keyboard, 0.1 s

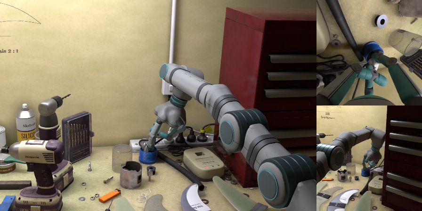R 19 656 1393, -38 92 6, -91 -39 16, 33, tips 0 35 123, 18 8 184, -22 11 183. Camera 1618, 1 34 94, 100 -4 0

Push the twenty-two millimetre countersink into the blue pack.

> r5 z3 index 3 2 1
